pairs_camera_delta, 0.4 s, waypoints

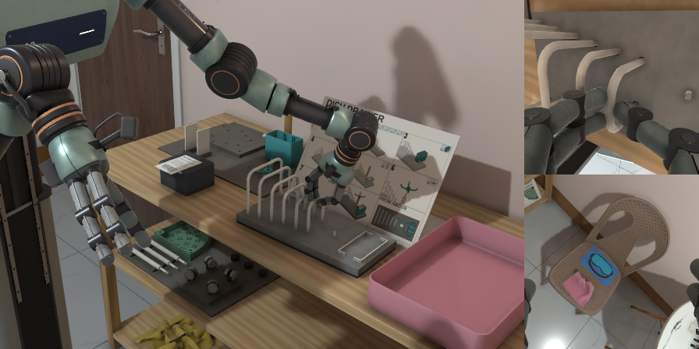R -159 80 741, 51 86 -3, -2 -2 -100, 126, tips 0 -75 146, 12 74 147, -12 74 147. L 138 60 1535, -36 67 66, 66 67 -32, 3, tips 0 9 145, 12 -11 146, -12 -11 146. Base. Camera 1606, 1 -90 -43

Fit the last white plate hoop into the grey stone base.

R: position x=+1 y=+0 z=+0 rotation rx=+0.1 ry=-0.2 rz=-0.2 index index_x=+0 index_y=+0 index_z=+0 middle middle_x=+0 middle_y=+0 middle_z=+0 | L: position x=+0 y=+11 z=+5 rotation rx=-0.1 ry=+0.4 rz=-0.2 grip=-3 thumb thumb_x=+0 thumb_y=-8 thumb_z=-3 index index_x=+0 index_y=+6 index_z=-2 middle middle_x=+0 middle_y=+7 middle_z=-3 | base forward=+0 left=+0 turn_left=+0.0
